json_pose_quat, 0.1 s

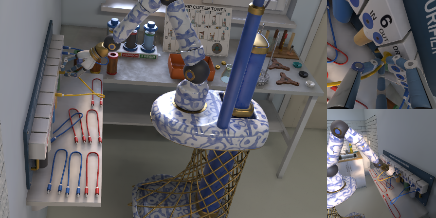R 607 -131 189, 75 -1 -66, 32 -87 38, 9, tips 0 -9 146, 18 10 145, -6 3 145. Base. Camera 508 1518 1253, -17 -79 -59, -98 11 14
{"arm": {"position": [0.607, -0.131, 0.189], "rotation": [0.111, 0.879, 0.234, 0.399], "gripper": 0.009, "thumb": [0.000, -0.009, 0.146], "index": [0.018, 0.010, 0.145], "middle": [-0.006, 0.003, 0.145]}, "base": [0.000, 0.000, 0.000]}

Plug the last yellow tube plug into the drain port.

{"arm": {"rotation": [0.111, 0.880, 0.234, 0.399], "gripper": 0.005, "thumb": [0.000, 0.009, 0.136], "index": [-0.004, -0.002, 0.133], "middle": [0.015, -0.009, 0.130]}}
